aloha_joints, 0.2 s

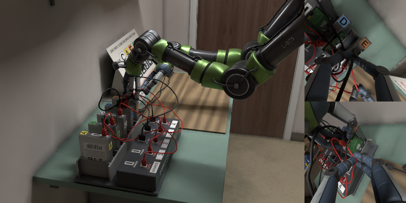R joints 1 23 71 81 -92 50, 671 -23 170, 45 69 -57, 54 -72 -44, 0, tips 0 -4 146, 12 4 147, -12 4 147. L joints -15 32 76 15 -66 139, 728 44 171, 22 12 -97, 64 -77 5, 18, tips 0 3 140, 12 -14 143, -12 -51 147. Torso joints 719. Base. Camera 318 1143 690, 24 -87 -43, -96 -26 -2
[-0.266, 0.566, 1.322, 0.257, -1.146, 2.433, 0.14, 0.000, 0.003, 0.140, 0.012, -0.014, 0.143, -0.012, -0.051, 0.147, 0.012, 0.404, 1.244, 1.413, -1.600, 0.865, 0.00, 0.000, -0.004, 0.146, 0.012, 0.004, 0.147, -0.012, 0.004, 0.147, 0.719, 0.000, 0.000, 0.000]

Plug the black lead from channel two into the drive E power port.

[-0.266, 0.565, 1.318, 0.260, -1.143, 2.432, 0.02, 0.000, 0.000, 0.139, 0.012, -0.006, 0.140, -0.012, -0.051, 0.147, 0.014, 0.407, 1.232, 1.420, -1.599, 0.853, 0.46, 0.000, -0.044, 0.149, 0.012, 0.046, 0.149, -0.012, 0.043, 0.150, 0.718, 0.000, 0.000, 0.000]
